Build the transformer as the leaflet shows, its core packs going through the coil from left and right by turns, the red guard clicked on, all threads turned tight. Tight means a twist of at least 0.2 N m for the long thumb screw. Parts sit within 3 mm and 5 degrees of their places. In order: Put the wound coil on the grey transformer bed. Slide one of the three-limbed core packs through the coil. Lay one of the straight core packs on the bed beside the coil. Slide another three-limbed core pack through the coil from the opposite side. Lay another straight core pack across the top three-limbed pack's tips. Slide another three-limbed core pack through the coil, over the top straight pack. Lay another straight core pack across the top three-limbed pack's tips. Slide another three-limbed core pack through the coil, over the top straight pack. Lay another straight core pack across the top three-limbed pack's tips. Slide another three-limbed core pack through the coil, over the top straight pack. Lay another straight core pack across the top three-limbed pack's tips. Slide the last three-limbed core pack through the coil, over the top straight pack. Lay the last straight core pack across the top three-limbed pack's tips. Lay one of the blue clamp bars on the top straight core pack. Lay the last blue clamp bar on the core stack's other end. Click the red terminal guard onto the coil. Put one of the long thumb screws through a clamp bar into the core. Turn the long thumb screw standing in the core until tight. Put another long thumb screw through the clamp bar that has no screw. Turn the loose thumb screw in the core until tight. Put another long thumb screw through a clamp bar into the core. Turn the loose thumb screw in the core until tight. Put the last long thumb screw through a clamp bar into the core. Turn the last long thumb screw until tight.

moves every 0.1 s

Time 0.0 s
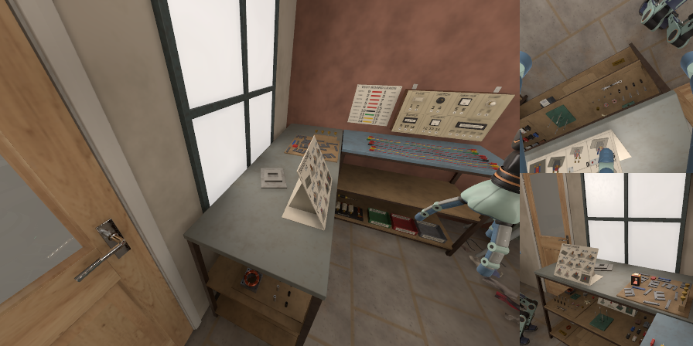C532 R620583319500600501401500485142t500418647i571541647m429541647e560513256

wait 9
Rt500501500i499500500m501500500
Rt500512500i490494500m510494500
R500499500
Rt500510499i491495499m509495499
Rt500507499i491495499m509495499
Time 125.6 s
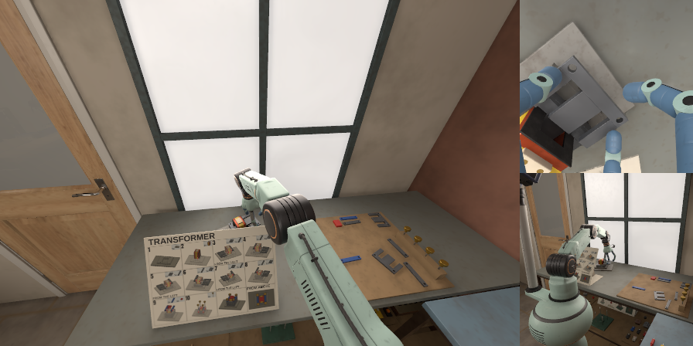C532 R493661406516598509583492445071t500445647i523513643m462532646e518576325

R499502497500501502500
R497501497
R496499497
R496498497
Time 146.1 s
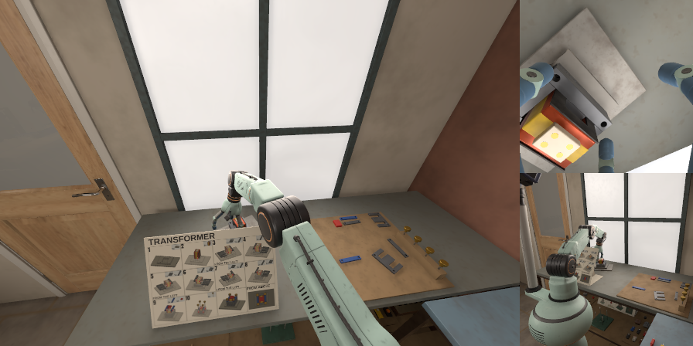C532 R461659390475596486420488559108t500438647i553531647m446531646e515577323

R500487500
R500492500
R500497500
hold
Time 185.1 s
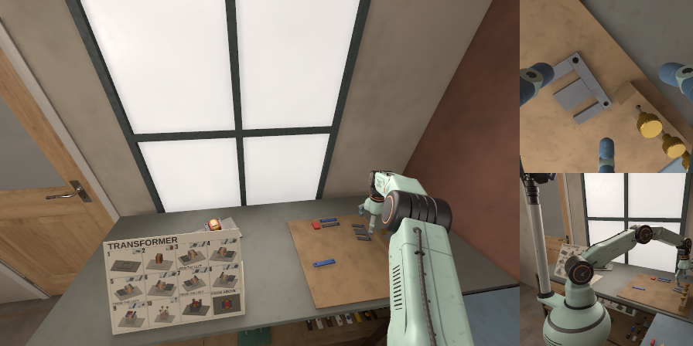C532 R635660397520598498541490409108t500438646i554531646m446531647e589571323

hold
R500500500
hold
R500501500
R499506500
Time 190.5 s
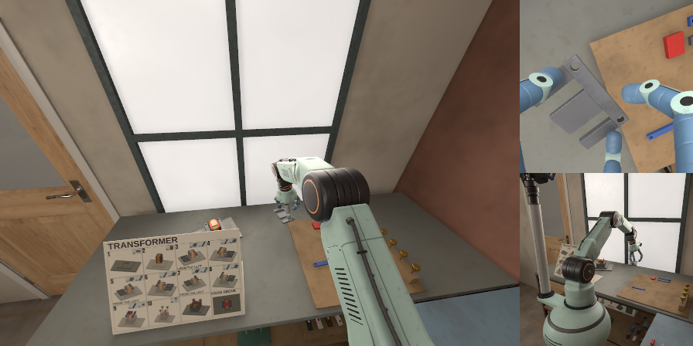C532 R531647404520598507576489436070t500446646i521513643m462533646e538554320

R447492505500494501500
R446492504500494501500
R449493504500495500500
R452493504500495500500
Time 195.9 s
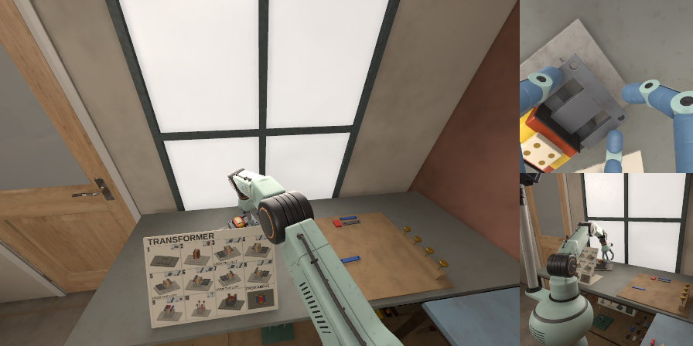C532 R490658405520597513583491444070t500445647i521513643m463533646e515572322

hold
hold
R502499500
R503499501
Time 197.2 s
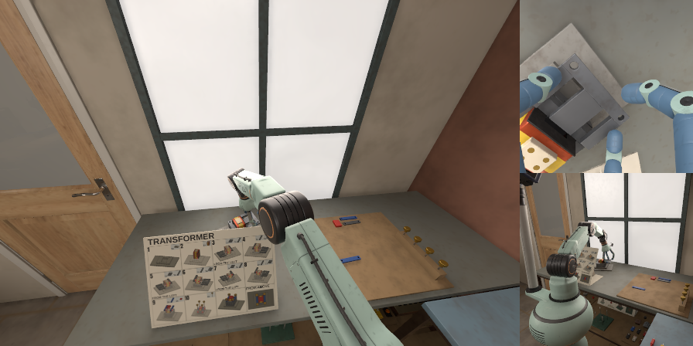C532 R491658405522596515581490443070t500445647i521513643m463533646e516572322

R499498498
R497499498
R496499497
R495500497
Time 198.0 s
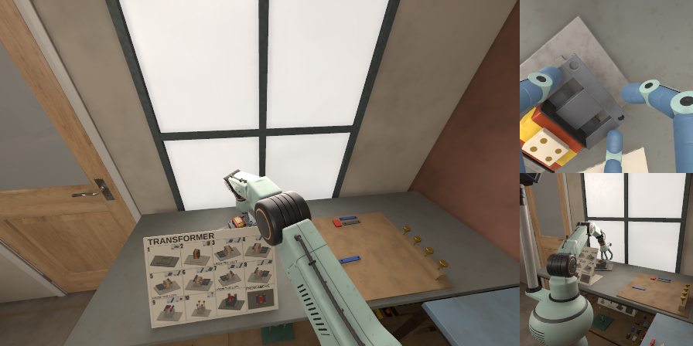C532 R488658403523596515581490442070t500445647i521513643m463533646e514571321

R496499497
R495499497
R495499497
R495499497
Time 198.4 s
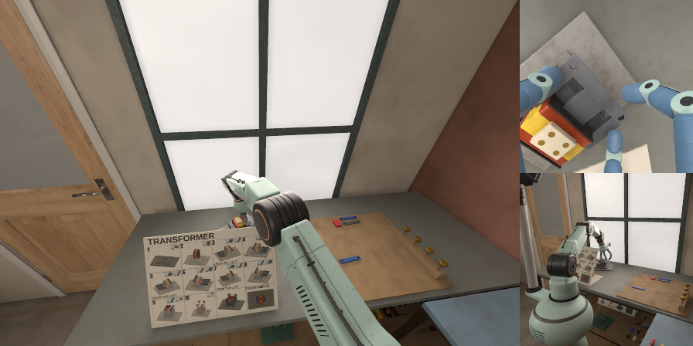C532 R486658402523596515581490442070t500445647i521513643m463533646e513571320

R496499497
R496499497
R496499497
R496499497
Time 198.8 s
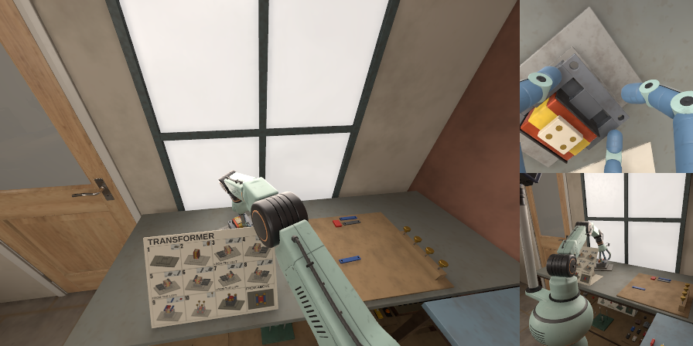C532 R484658401523596515581490442070t500445647i521513643m463533646e512571319

R496499497
R495499497
R495499497
R495499497
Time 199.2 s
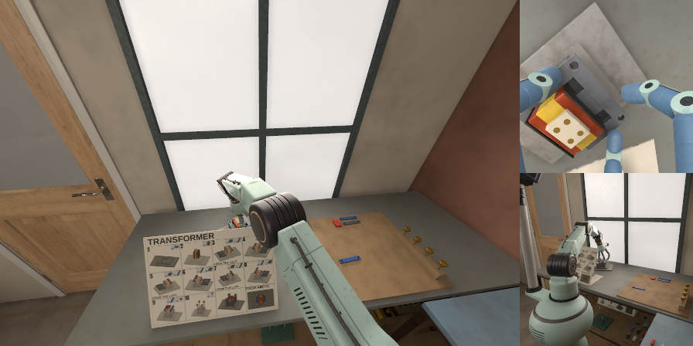C532 R482658399523596515581490442070t500445647i521513643m463533646e511571319

R496499497
R496499497
R497499497
hold
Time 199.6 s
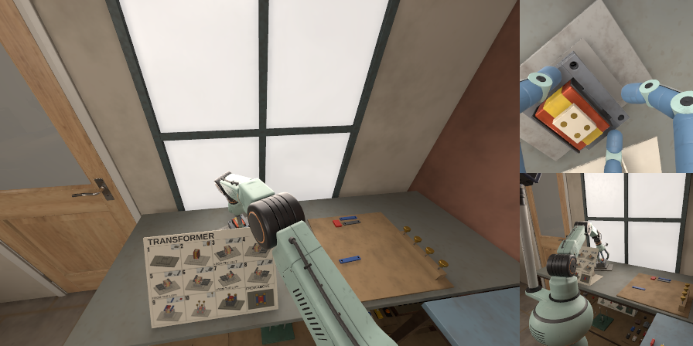C532 R481658398523596515581490442070t500445647i521513643m463532646e510571318

R500499499
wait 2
R500500499499500501500
R500501499499500502500m515483497
Rt500511499i507504502m509487498
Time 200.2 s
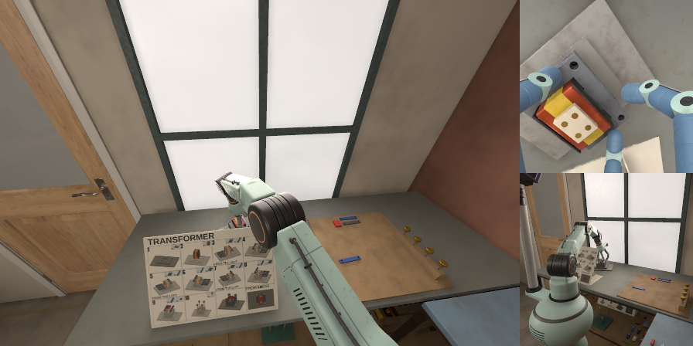C532 R481658398522597514581491442070t500445647i521513643m464533646e510571318

Rt500501500i522512504m496494500
Rt500494500i530517503m486500500
Rt500493500i526514501m483501500
Rt500493500m483502500
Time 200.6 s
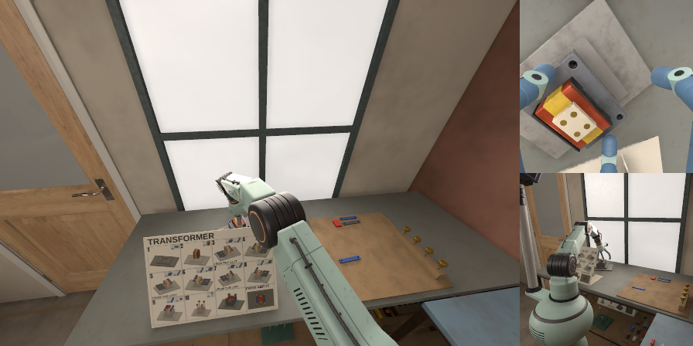C532 R481658398522597514581490442098t500440647i547527647m453531647e510570319

Rt500497500m491500500
Rm498499500
Rt500501500i501501500
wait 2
R500498500
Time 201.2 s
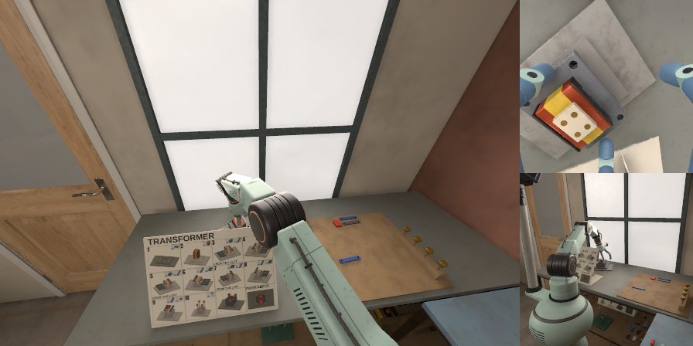C532 R481658398522597514581491442108t500438647i554531646m446531647e510570319

R500496500
R500493500
R500490500
R500488500
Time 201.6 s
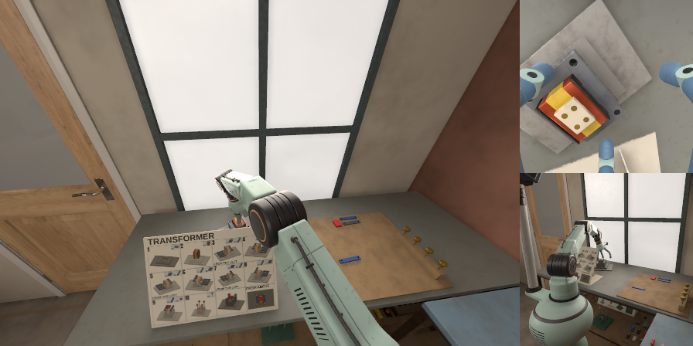C532 R481654398522597514581491442108t500438647i554531646m446531647e510569318

R500487500
R500492500
hold
hold
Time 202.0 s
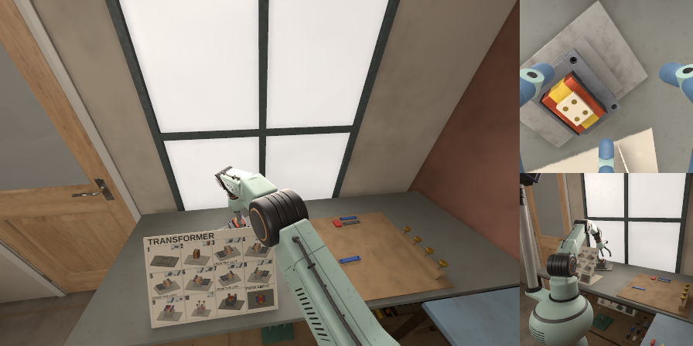C532 R481651398522597514581491442108t500438647i554531646m446531647e511568318

R503492501
R508484502500499500500
R520485503500497500500
R533491504499494500500
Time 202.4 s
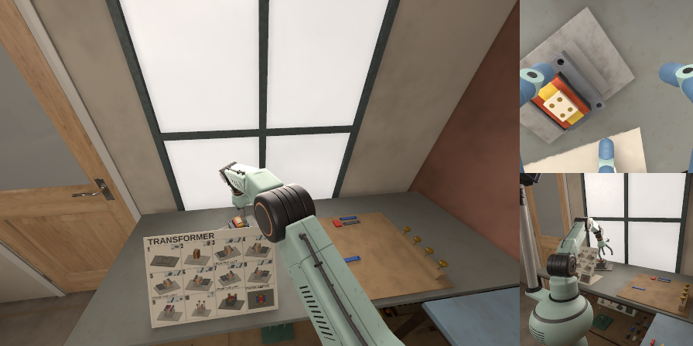C532 R487646399521597515583490445108t500438647i554531646m446531647e514563317

R544497506499491501500
R550501506499489501500
R554504507499487501500
R554505507500486501500
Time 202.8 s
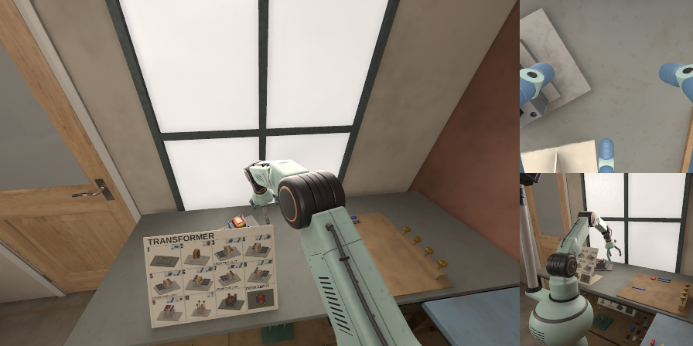C532 R509647403517597517592491461108t500438647i554531646m446531647e526554317

R555506507500485500500
R554505507500484500500
R554505507500483500500
R555506507500483500500
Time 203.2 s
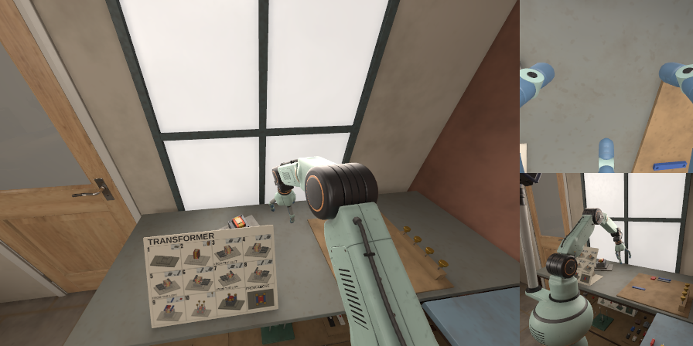C532 R533650407512597521598491485108t500438647i554531646m446531647e539549317

R555506507501483500500
R554506508501483500500
R554506507501482499500
R555506507501482499500
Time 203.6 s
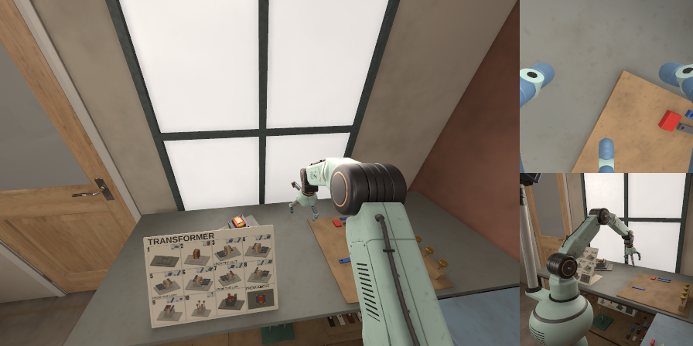C532 R557652411506597525599491511108t500438647i554531646m446531647e552549319

R555505507502482499500
R554506508502483499500
R554506508502483499500
R554506508503484499500
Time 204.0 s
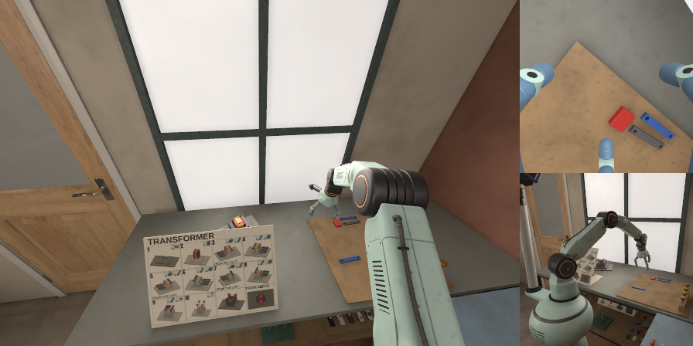C532 R578654414501596528594489533108t500438647i554531646m446531647e566553321

R555506507503485498500
R554506507503485498500
R552506507502487499500
R549505507502489499500
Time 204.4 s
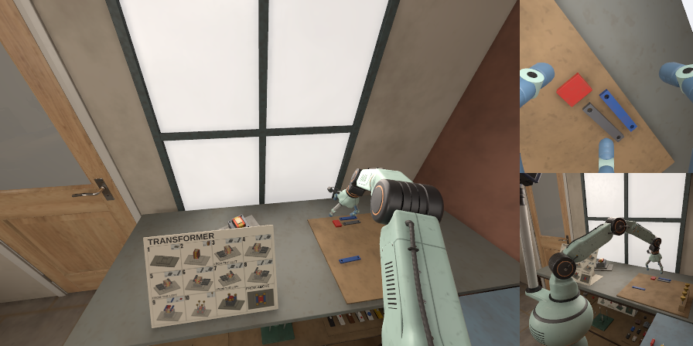C532 R605657418496595531583486554108t500438647i554531646m446531647e579563323

R542504506502491499500
R534504505502493499500
R526503504502495499500
R519502503501497499500
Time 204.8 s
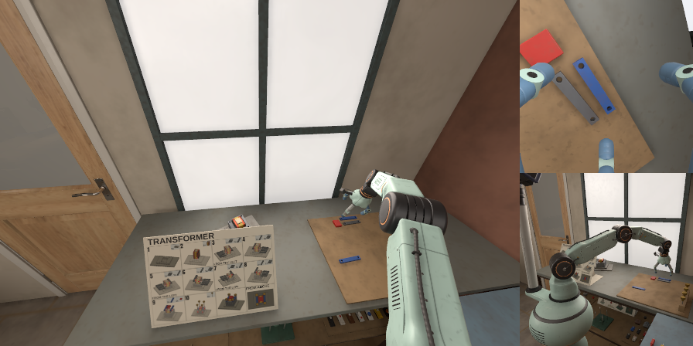C532 R619659421494594533577483562108t500438647i554531646m446531647e588573324

R510501502
R502501501
R500500500501500500500
hold
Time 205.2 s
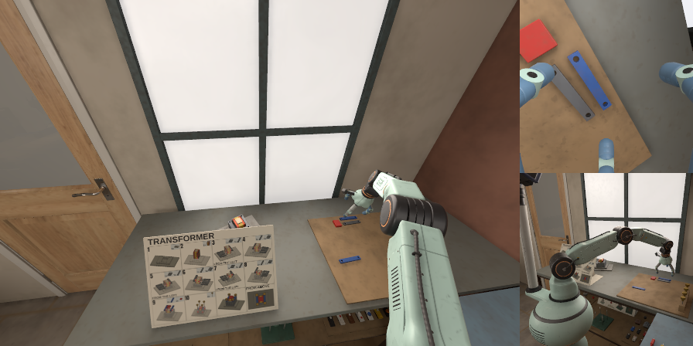C532 R621659421494594534576483562108t500438647i554531646m446531647e590575324

hold
R500506499
R499513499500499500500
R499518499
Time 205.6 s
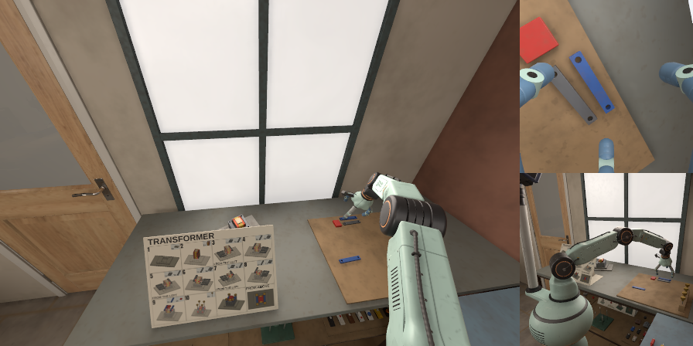C532 R620663421493594534576483563108t500438647i554531646m446531647e590576324

R499520499
R499518499
R500515500
R500511500
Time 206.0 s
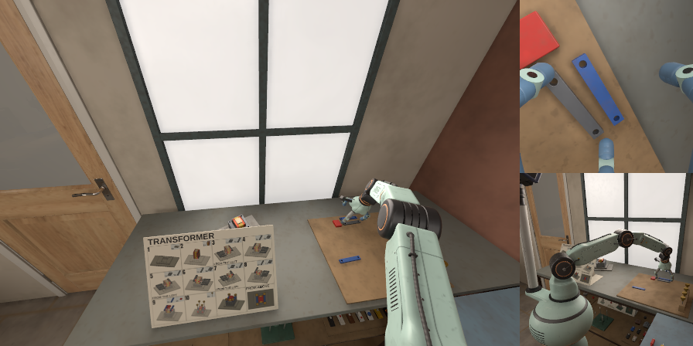C532 R620669420493594534576483563108t500438647i554531646m446531647e591580325

R500508500t500505500i494497500m505497500
R500504500t500511500i489494500m510494500
R500502500t500511500i489493500m510494500
Ri489493500m499500500
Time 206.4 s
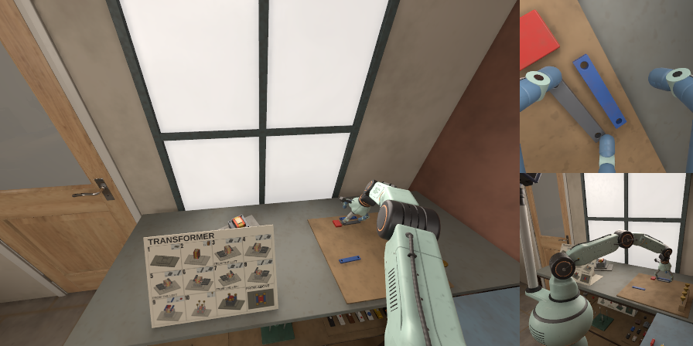C532 R620671420493594534576483563091t500446647i544525646m452529646e591581325

Rt500506500i489494500
Rt500497500i497498500m504496500
Rt500503500i492496499m514491499
Rt500509500i487492497m522486498
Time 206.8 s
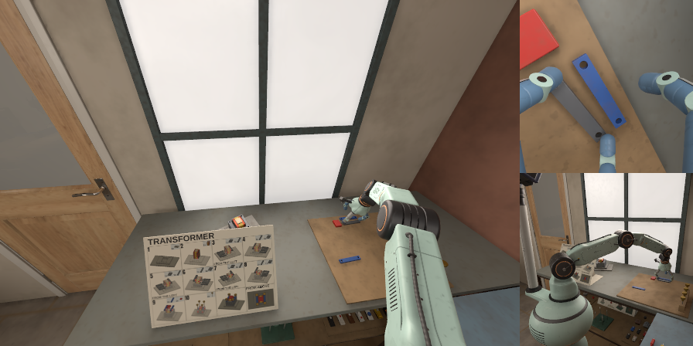C532 R620671420493594534576483563083t500446647i535520646m454529646e591581325

Rt500512499i485491496m522485497
hold
R500503500i496498499
hold
hold
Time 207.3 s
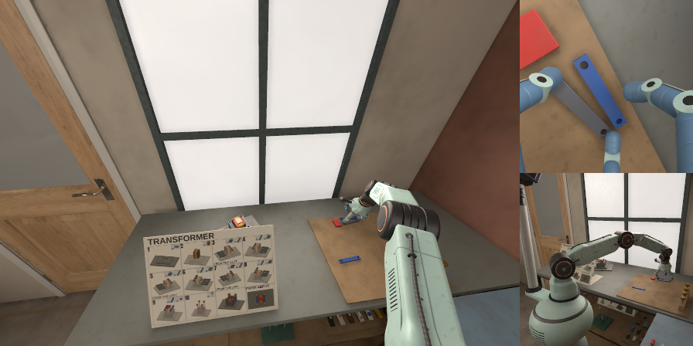C532 R620671420493594534576483563072t500446646i523513643m460532647e591581325

R499496500
R498489500500499499500
R494481499
R487477497499498499500
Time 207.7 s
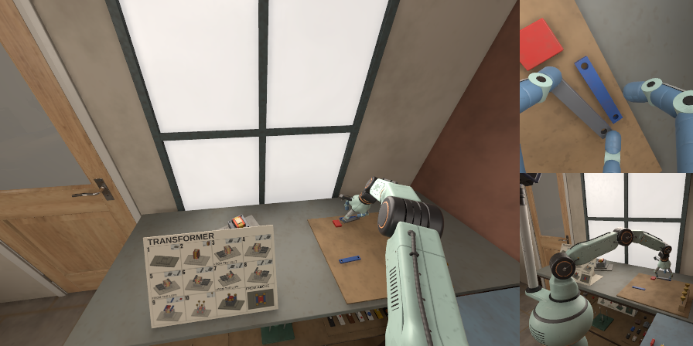C532 R618666420493594534575483564072t500445646i523513643m461532647e590577324

R474478495498494499500
R463482493498491498500
R455486491497488498500
R451490490497487498500
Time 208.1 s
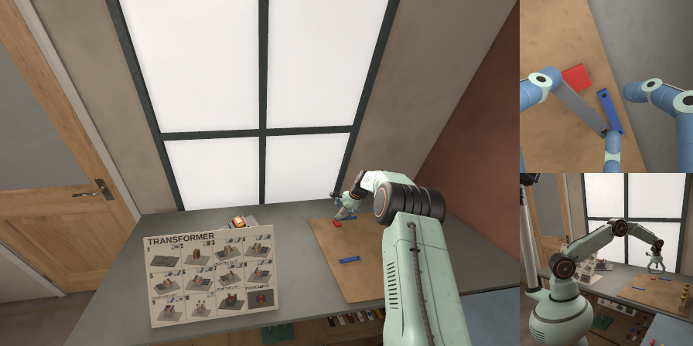C532 R601659416491595529564483575072t500445646i523513643m461532647e582565323

R448493490497485498500
R448493491496484498500
R447493491496483498500
R448494490497483499500
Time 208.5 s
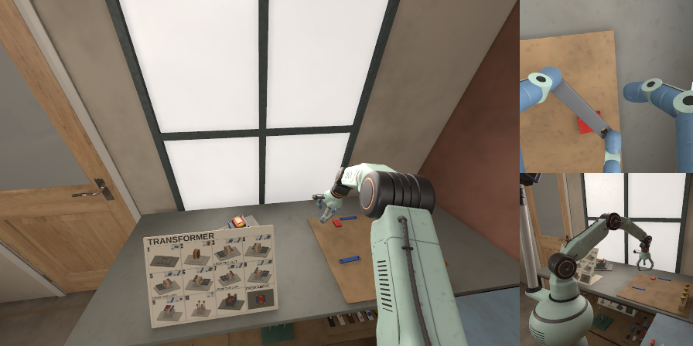C532 R578656411489597523543484589072t500445646i523513643m461532647e570556321

R448494490497482499500
R448494490496481499500
R448493490496480500500
R448494490497480501500
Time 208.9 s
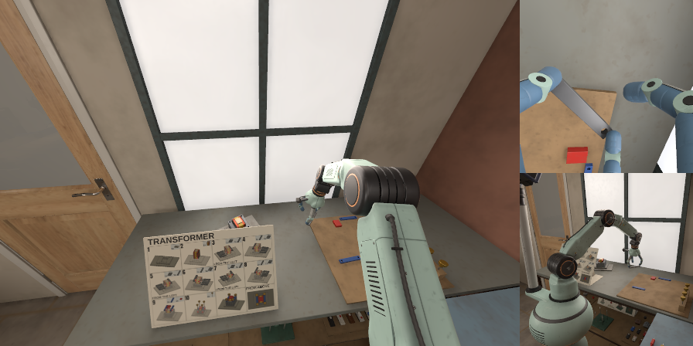C532 R558653407485598515519488597072t500445646i523513643m461532647e560552320

R448493491497480501500
R449493491497480501500
R448494491498480501500
R447494490498480502500
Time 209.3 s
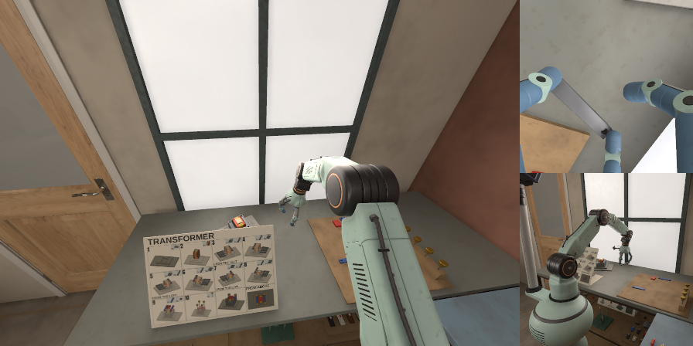C532 R534651402481598507488491599072t500445646i523513643m461532647e550551319

R448494490498480502500
R449494491499480503500
R448494491499481503500
R448494490499481503500
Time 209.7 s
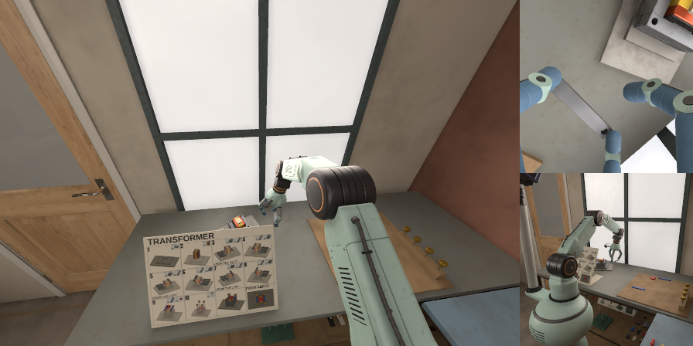C532 R508648396477597497456492589072t500445646i523513643m461532647e540552319

R448493491499482504500
R448494491499483504500
R449494491499483504500
R448494490500484504500
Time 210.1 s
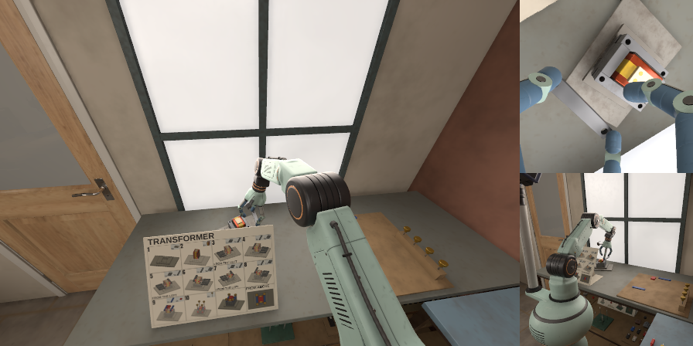C532 R485645391473596490434490575072t500445646i523513643m461532647e530556320

R448495490500485504500
R448495491500486505500
R451502493500488505500
R458511494500490504500
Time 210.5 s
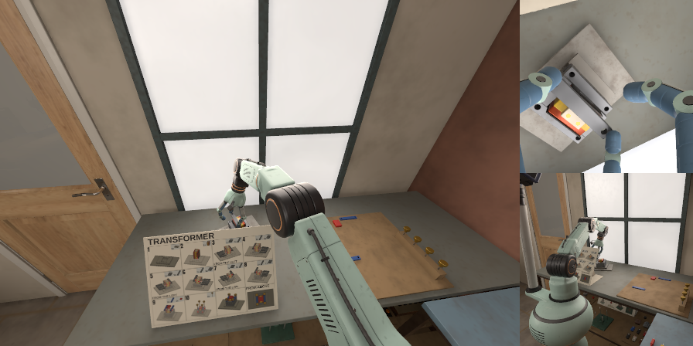C532 R465644387471594484422486561072t500445646i523513643m461532647e519564320

R475520498500494502500
R490526502500497501500
R500524504
R503518503
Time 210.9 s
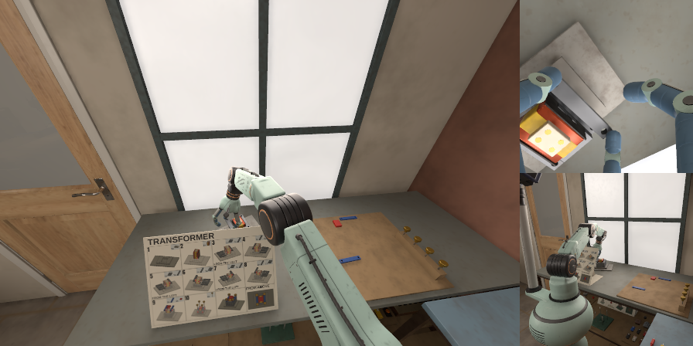C532 R458654387470594482419485556072t500445646i523513643m461532647e515574323

R503509502
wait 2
R500500500
hold
R501500500
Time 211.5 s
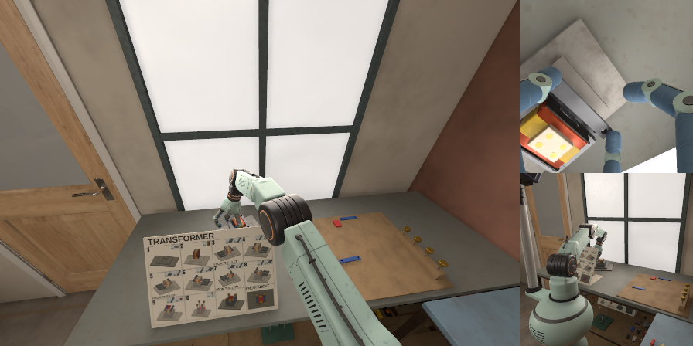C532 R459656388470594483419484557072t500445646i523513643m461532647e516575323

R502501501501501499500
R503501502
R502500502500501499500
R502501502
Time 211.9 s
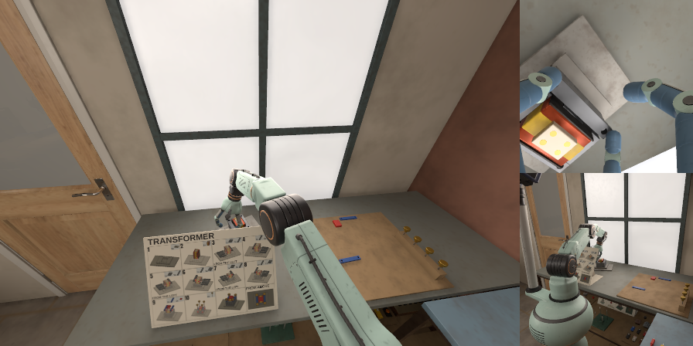C532 R460657389471594484420485558072t500445646i523513643m462532647e516575323

R502501501
hold
hold
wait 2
R501500501500500501500
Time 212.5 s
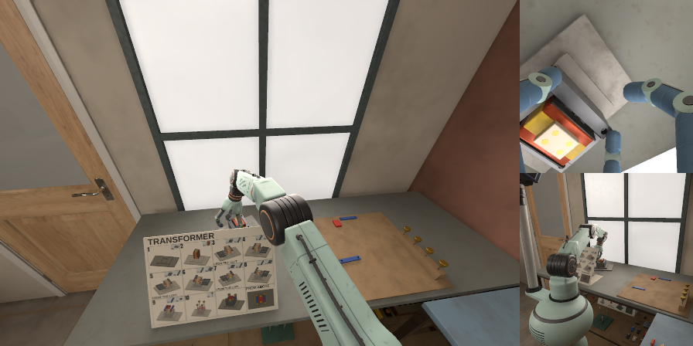C532 R460657389471594484420485558072t500445646i523513643m461532647e516576324

hold
R501501501500501501500m514485497
Rt500508500i507504502m508488498
Rt500499500i520512504m496495500
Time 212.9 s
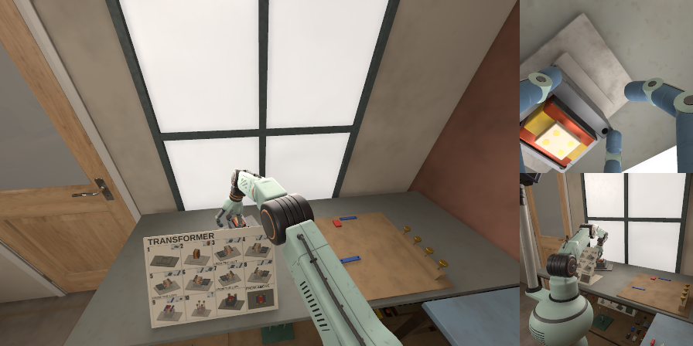C532 R461657389469594484421484559074t500445646i526515644m462532646e517575324

Rt500493500i528516503m486500500
Rt500493500i524514501m484501500
Rt500493500i514508500m486501500
Rt500495500m494500500
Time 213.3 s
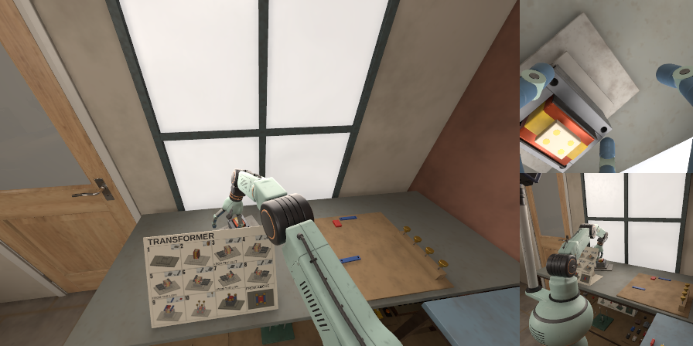C532 R461657389469594484420484559106t500438646i552530647m448532647e517575324

Rt500499500
Rt500501500
Rm501500500
hold
R500498500
R500496500
R500493500
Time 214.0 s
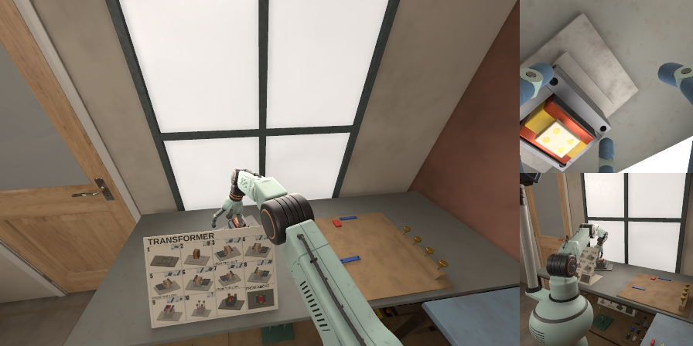C532 R461656389469594484420484559108t500438646i553531647m446531647e517575324

R500491500
R500488500
R500487500
R500492500
